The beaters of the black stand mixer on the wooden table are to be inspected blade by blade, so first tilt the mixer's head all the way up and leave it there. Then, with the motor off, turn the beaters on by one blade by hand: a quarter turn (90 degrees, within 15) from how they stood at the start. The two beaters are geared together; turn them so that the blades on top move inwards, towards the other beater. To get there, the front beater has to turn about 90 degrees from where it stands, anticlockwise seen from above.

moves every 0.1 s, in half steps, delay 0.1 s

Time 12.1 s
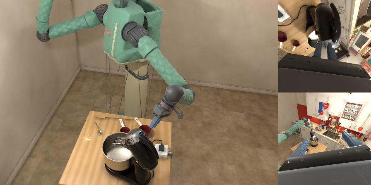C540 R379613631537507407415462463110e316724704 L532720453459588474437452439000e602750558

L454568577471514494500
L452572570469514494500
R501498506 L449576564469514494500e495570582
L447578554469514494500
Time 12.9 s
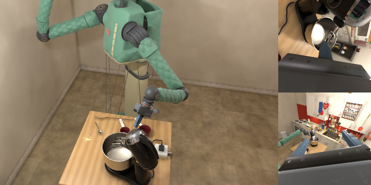C540 R378614631537507407415462463110e316724704 L511750475460574446424440475000e603774589

L468544484482508498500
L485520488
hold
hold
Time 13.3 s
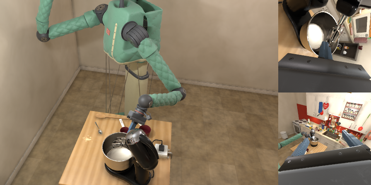C540 R378614630537507408415462463110e316724704 L504762472458567439422439487000e600779594

hold
L488514484
L474532466
L474534466
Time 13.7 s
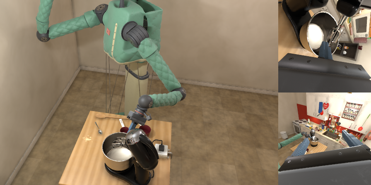C540 R379613631537507407415462463110e316724704 L502764469458567439422439487000e598779591

L483524478500498498500
L491508493505494495500e481504473
L495494505509488491500e482498465
L492486513513484490500
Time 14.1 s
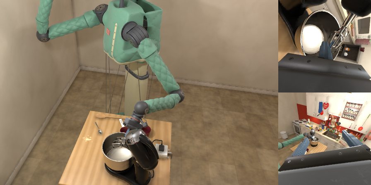C540 R378614630537507408415462463110e316724704 L499769465462570439421442483000e595779587

L492482513518480486500
L491482511520478484500
L489482507522476485500
L488484502520476484500
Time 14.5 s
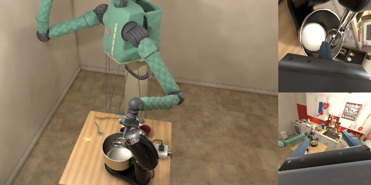C540 R379614631537507407415462463110e316724704 L497766467478580445419453464000e592774574

L488486500520478486500e487450416
L488488500518480486500e501428413
L490488501518480488500e509418416
L494490499513484490500e505428432
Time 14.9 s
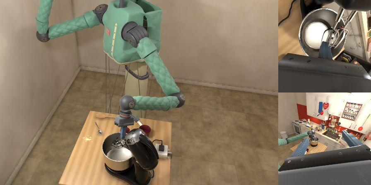C540 R378614630537507407415462463110e316724704 L494764466495589454422468446000e592761558

L496492499509490493500e499446449
L498494502504494497500e496468467
hold
hold
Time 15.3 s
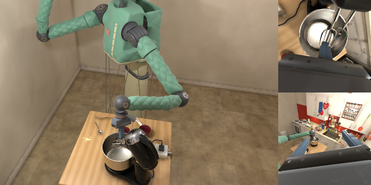C540 R378614630537507407415462463110e316724704 L493764466502591460426475438000e593754552

hold
hold
L500480512e508470485
L503462523e523440477
